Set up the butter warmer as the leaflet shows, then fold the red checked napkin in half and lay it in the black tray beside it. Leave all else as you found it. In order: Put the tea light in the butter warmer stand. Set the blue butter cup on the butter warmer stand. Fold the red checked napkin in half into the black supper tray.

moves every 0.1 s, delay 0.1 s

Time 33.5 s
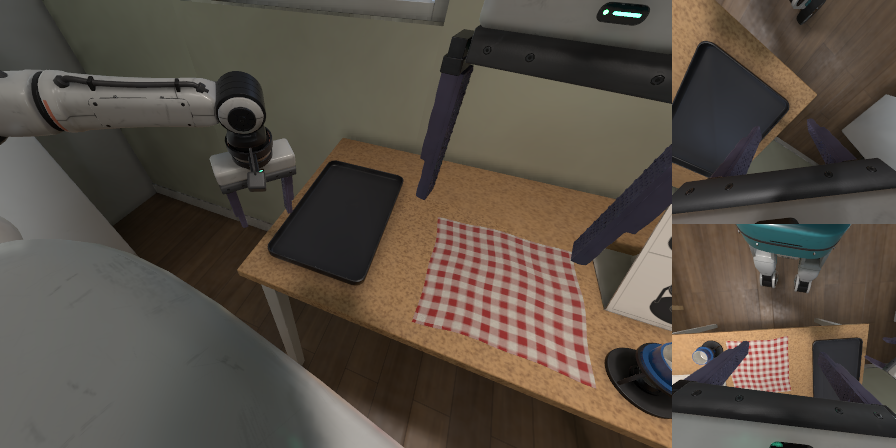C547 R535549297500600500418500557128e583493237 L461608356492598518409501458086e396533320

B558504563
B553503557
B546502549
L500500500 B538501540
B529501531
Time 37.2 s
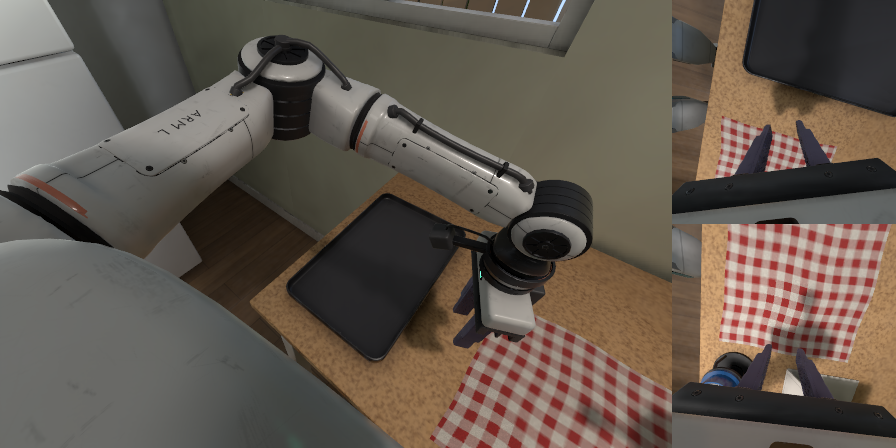C547 R618623247499600500563501578045e620529177 L552617298502600503532497595045e486532328

L529514481498522501500
L516519490499511500500
L506514498500504499500
hold
L500501501
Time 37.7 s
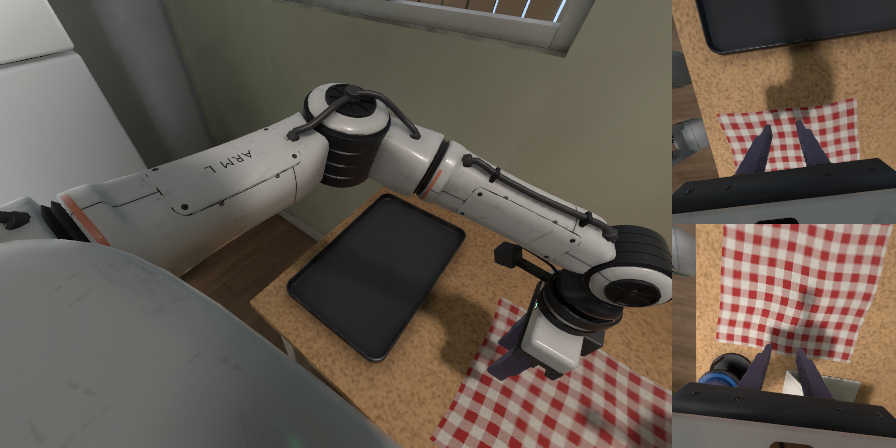C547 R618624247500600500563500578045e620530177 L566624289499600499563501578045e499539318

hold
hold
hold
R501511500 L500510501
R502522500e502511505 L501521502
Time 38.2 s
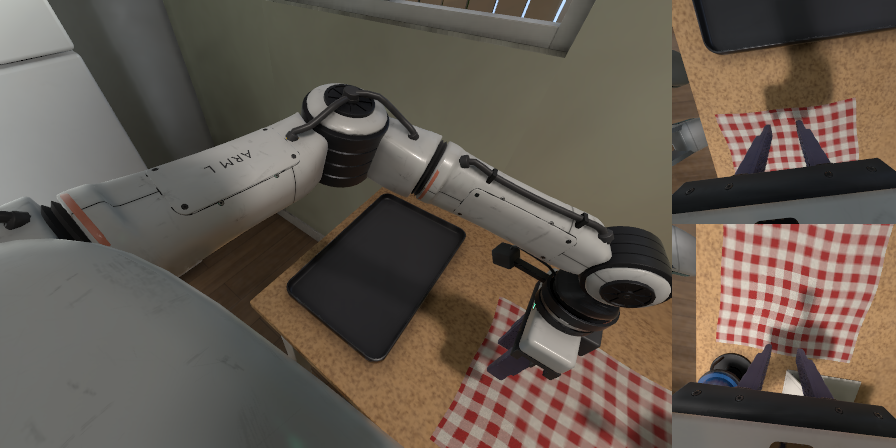C547 R618625247500600500563500578045e620530177 L566624289500600500563500578045e499539318

R503527501500501500500 L502527502500501500500
R502526500 L502527503
R501522500 L501523502
R501517500501500500490 L500517501500500500491
R500509501 L500509500
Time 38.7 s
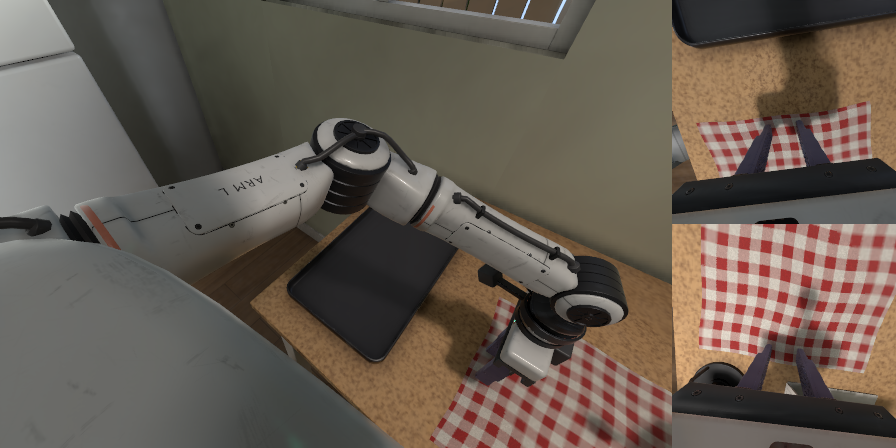C547 R619639247500600499563501577045e621536180 L567638290500600500563500577045e500547316

R499503501500500500481 L500502501501500499482
L499502501500500500500
R499503501500500500490 L499502502500500500490
hold
R498503501500500500491 L498502502500500500491
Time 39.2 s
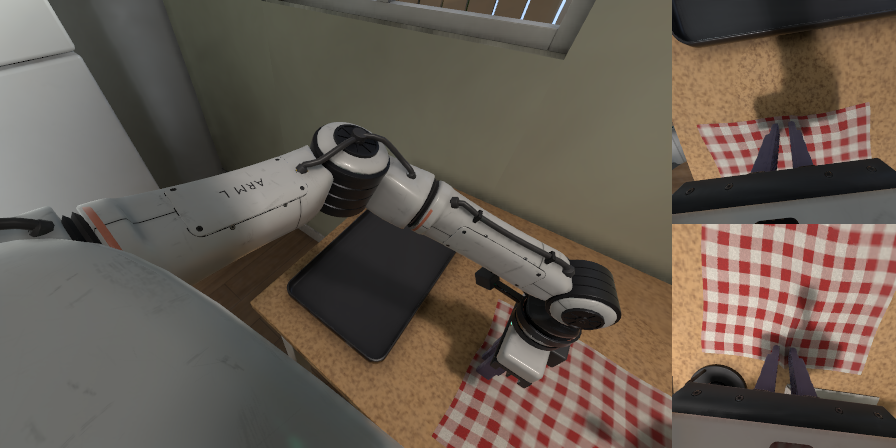C547 R619639248500600500564500577018e621537182 L567639290500600500563500577017e500548316

hold
R498503501501500501495 L498502503500500500495
R498503502
R498503501 L498502503
hold
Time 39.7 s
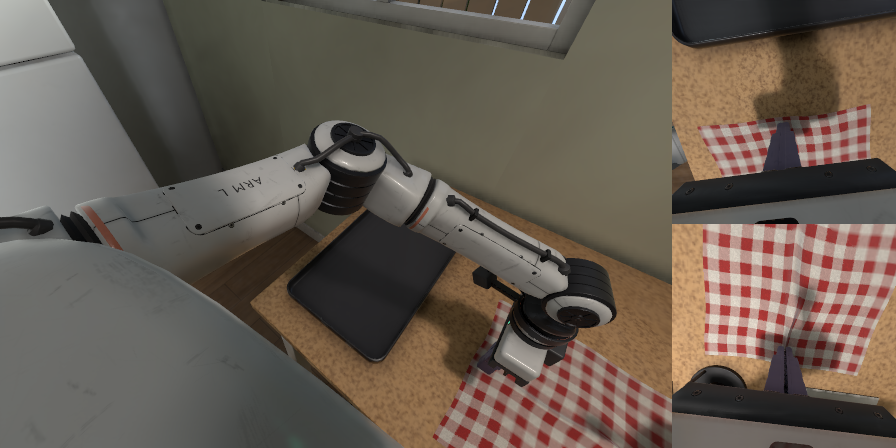C547 R619639248500600500564500577002e621537182 L566639291501600499564500577000e499548317

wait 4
R498502501
R498499501 L499498503
R498493501 L499493503
R499484501 L499484501e500487503
R500479500500500500500 L499479499
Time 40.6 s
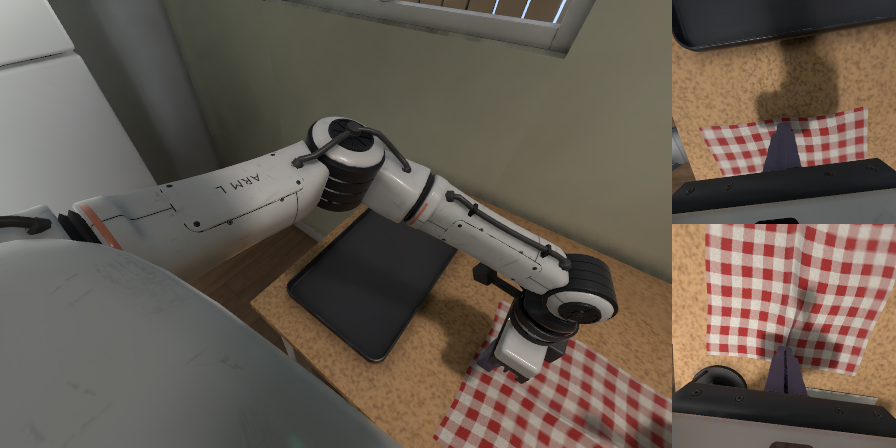C547 R618637248500600500564500577002e621536181 L565637291500600500563500577000e498547317

R500486499 L500486499
Re500496501 L500495500
hold
hold
L500501500
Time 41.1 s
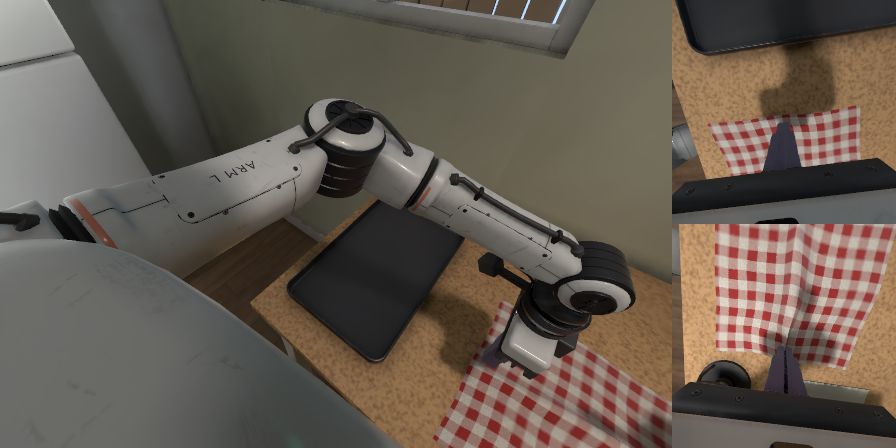C547 R618632248500600500564500577002e621535179 L565632291501600500563500577000e498543318

hold
L500500500500500500540
L500500500500500500540
L500500500500500500540
L500500500500500500540
L500500500500500500540
L500500500500500500533
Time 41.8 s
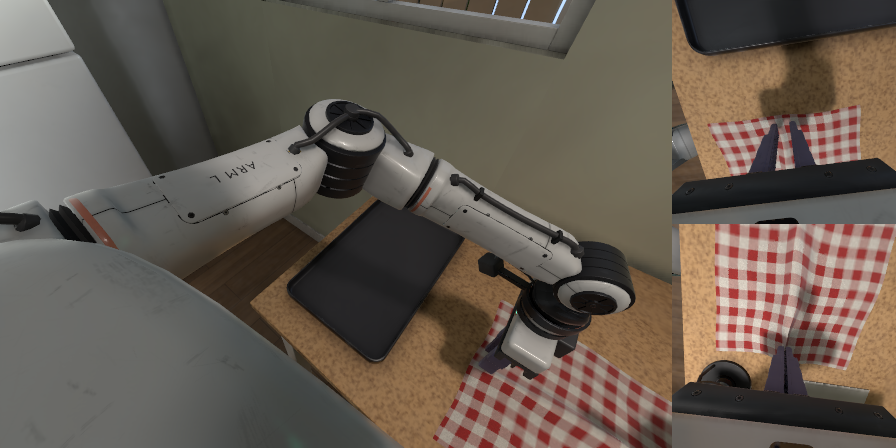C547 R618632248500600500564500577002e621535179 L565632291500600500563500577032e498543318

hold
hold
L501503500
L503510498
L504517496
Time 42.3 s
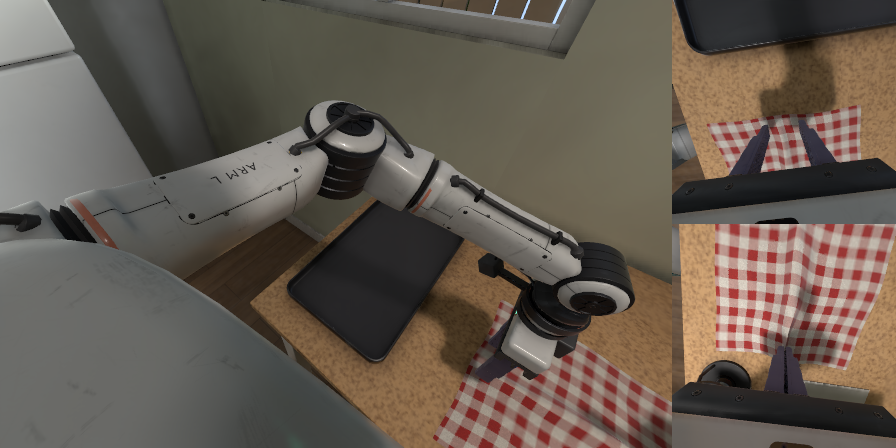C547 R618632248500600500564500577002e621535179 L566633291500600500563500577054e499543318

L503518497
L501514499500500500489
L499508501
L499503501500500500490
L498503501500500500490
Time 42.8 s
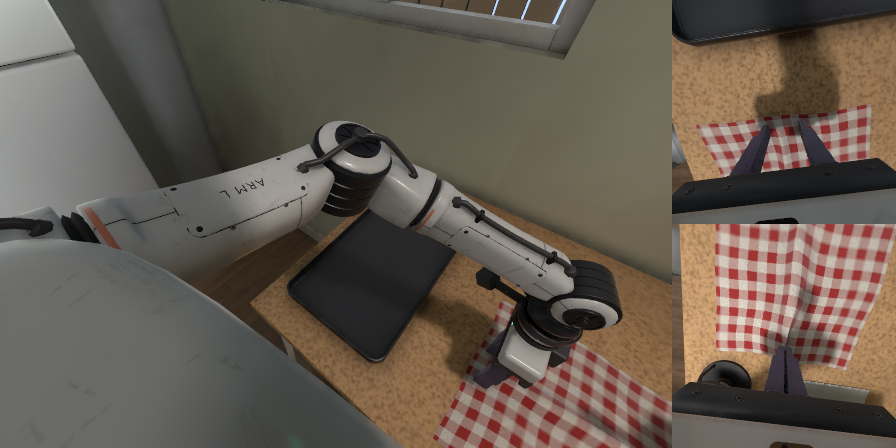C547 R618632248500600500564500577002e621535179 L567639290500600500563500577045e500548316

L498503502500500500490
L498504502500500501490
L497504502501500501490
L497503502500500500490
L497503502500499500490
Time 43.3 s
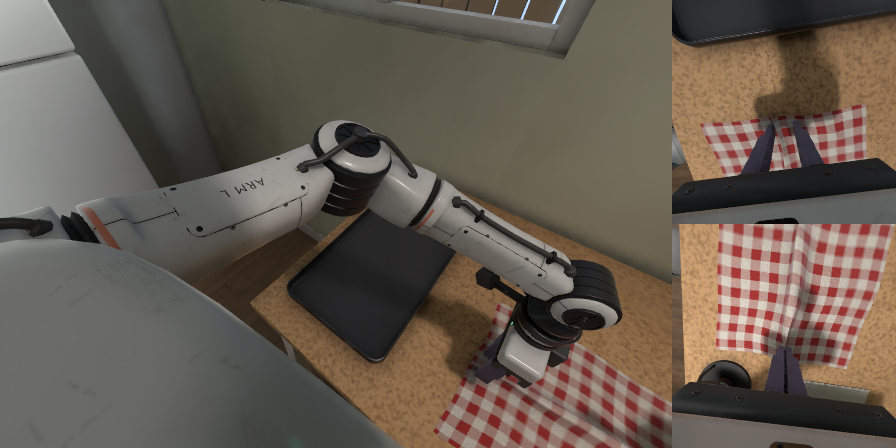C547 R618633248500600500564500577002e621535179 L567639290500600500564500577034e500548316

L497504503500499501490
L497504503500500501490
L497503503501500500490
L497504501501500500491
L497504501500500501492
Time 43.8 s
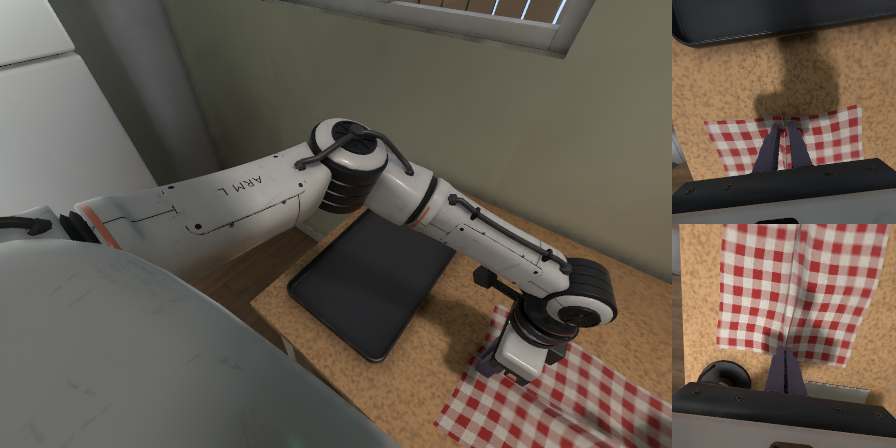C547 R618632248500600500564500577002e621535179 L566639291501600500563499578011e499548317

L497505500500500502495
hold
L497503499
L497499499
L497493499
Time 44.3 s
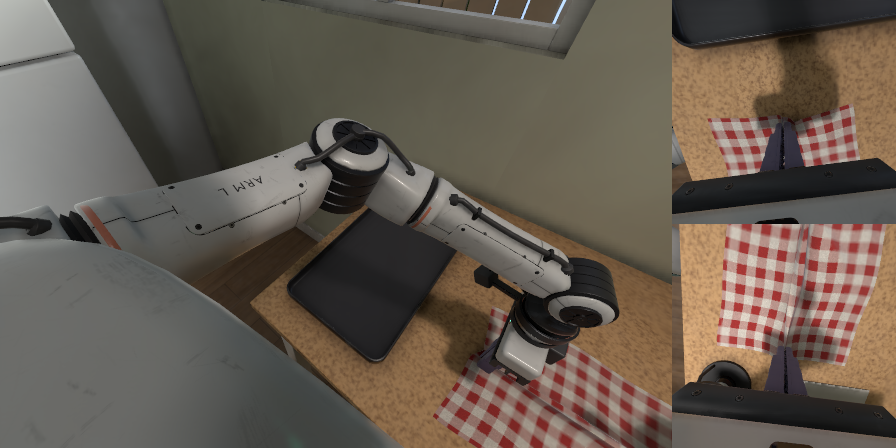C547 R618633248500600500564500577002e621535179 L566639291500600501563499578003e500547317

L498484501
L499481501
L499488501
hold
hold
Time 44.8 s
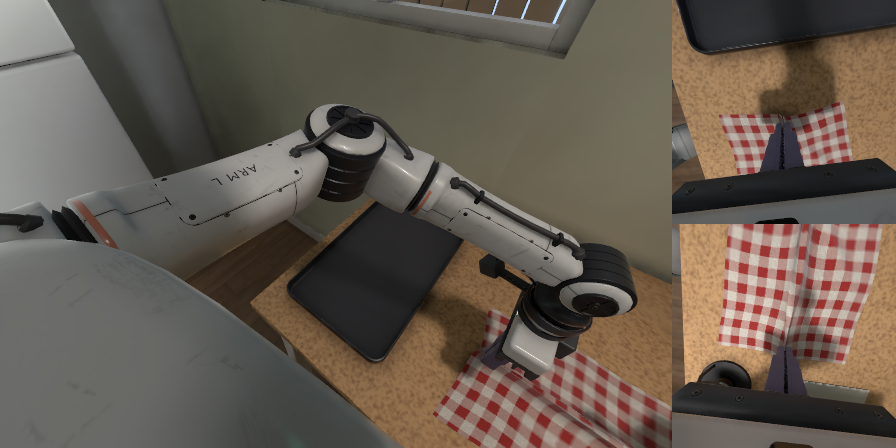C547 R618632248500600500564500577002e621535179 L565633291500600500563500578003e499544318

L500500500500500500500
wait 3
R500491500 L500491501
R500480500 L500480501e498487503
R501465500 L499464500e498476504
R500452500e497488491 L499452500
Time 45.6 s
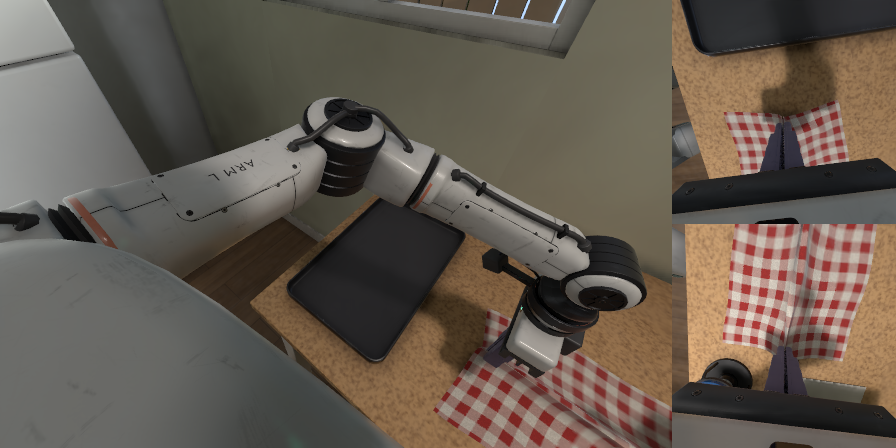C547 R618628248500600500564500577002e620534178 L566628291500600500563500578003e498541319

R500444500e497486492 L499444500
R498443500e497486494 L498443502500501501500
R486448503499505502500 L494448513499506503500
R471455508499511505500 L487457527499511505500
R455472514499515507500 L481473540499515507500
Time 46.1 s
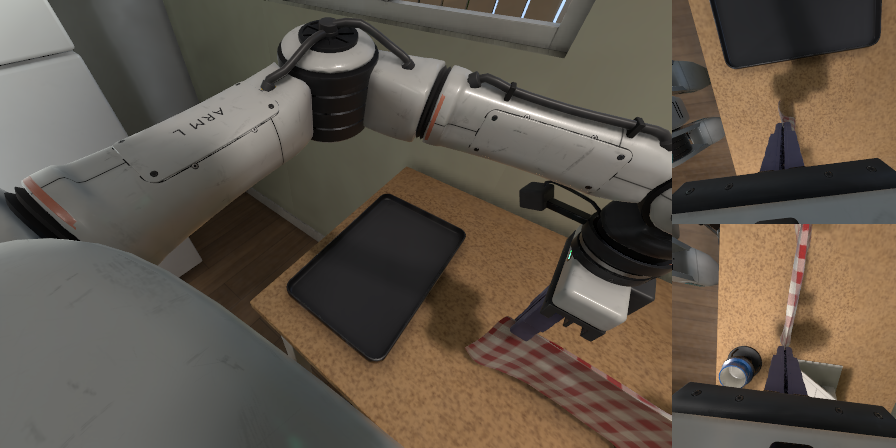C547 R616600249499600501566500575002e619527173 L564599294499600500566501575003e495525321

R444488519499519509500 L477488548499519508500
R439496521500520510500e502488524 L477496550500520509500
R438498521501521510500 L478498548501520509500
R439498522502521510500 L481498545502520508500e497495502
R439498524503521509500 L482499543503520508500
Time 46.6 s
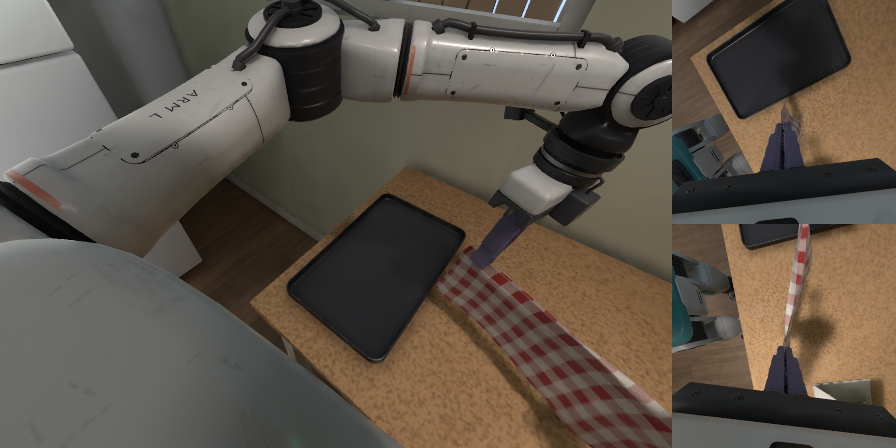C547 R587591258484599504586512549002e620521184 L553591318485599501586513549003e489524325

R439498525504521509500 L484498542503521508500
R440499526504520509500 L486499540503521508500
R441499529504520510500e494489538 L487499538503520508500
R442499531503520510500e491487543 L488499537503519508500
R444499533501519511500e487490547 L489499537502518509500
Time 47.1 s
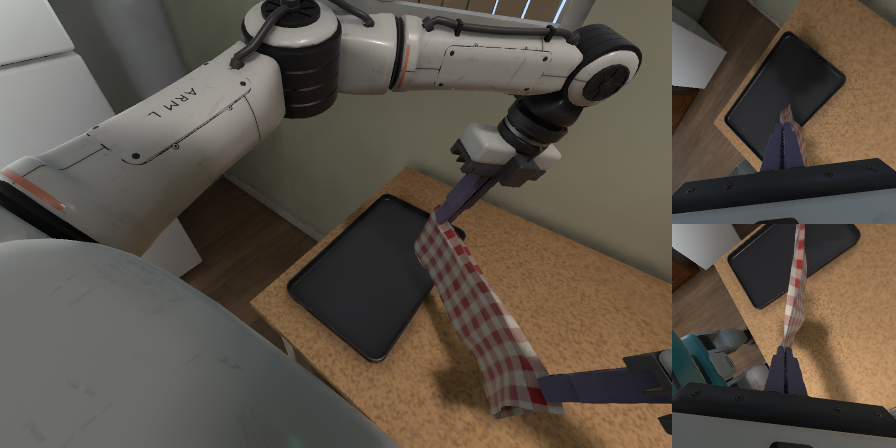C547 R555591273474595519596524515002e618516202 L544591340473595513596525514003e488523326

R445500534500517512500 L489499536500518510500
R446500537500517512500 L490500534500517511500
R447500539501517512500 L491500533501517511500
R448500540501517512500 L492501533502517511500
R450501541502517513500e471500543 L493501531502517511500
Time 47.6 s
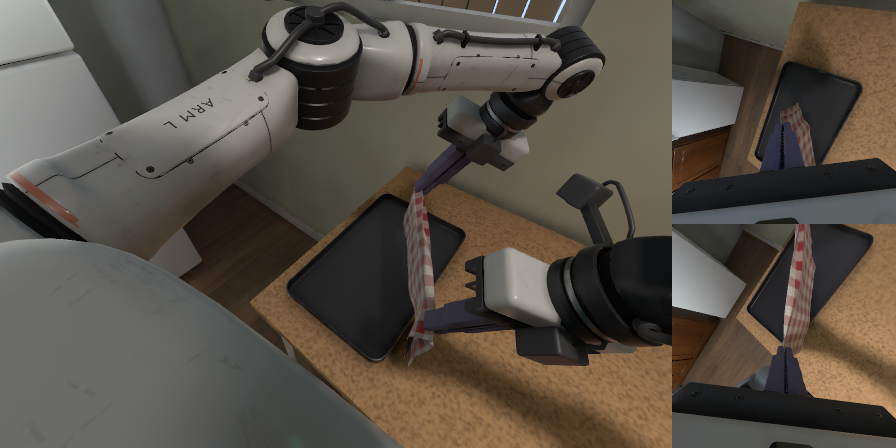C547 R526590292464589530589542483002e609512228 L538590359461589524589543483003e492525323

R451501543503517513500 L493501530503517511500
R452501543504516512500 L492500529504516510500
R457501540504514510500 L492502525503515509500
R463501536504512509500e471512528 L492503521503513507500
R469502530503509507500 L492503518503509505500
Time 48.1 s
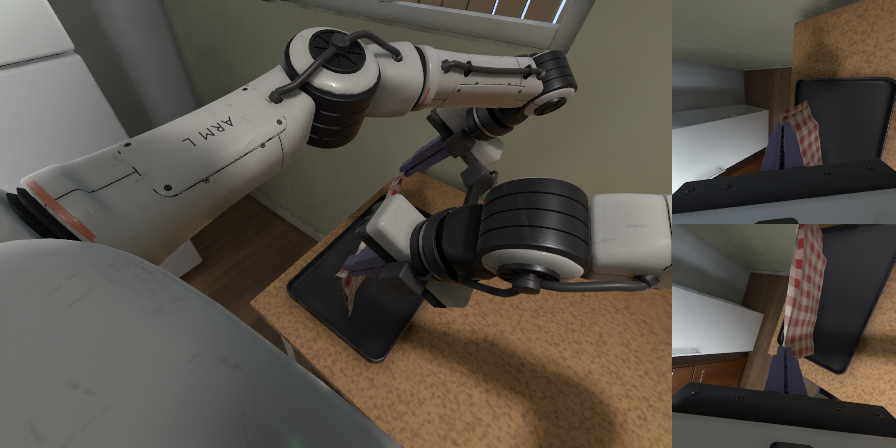C547 R502591315458579545571559462002e592515250 L534591375454579540570560461003e495528321

R474503526503507506500 L492503516503507504500
R477505524503507505500 L493505515503507504500e495497504
R478508523502506504500 L494508514502506503500e495500504
R483517518502505503500 L495516511501505502500e495506504
R489527512501504502500 L498527506501504500500
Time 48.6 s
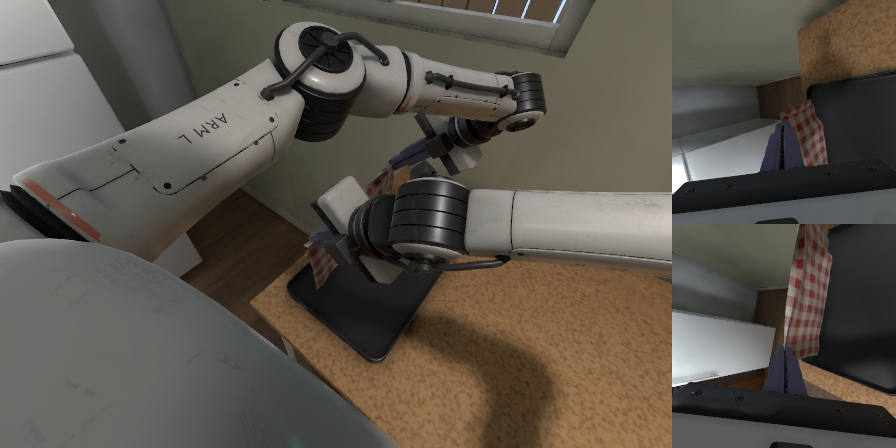C547 R488594330458573554559567455002e580522260 L530593384454573551558568455003e492528324

R499533502500502500500e496524505 L505533499501503498500
R508534492499501499500e503517500 L511534492500502497500
R515531486498500498500e508514497 L516531487500502496500
R519528483498500497500e511512495 L520527484500503495500
R521526482498500496500 L522525483499503495500
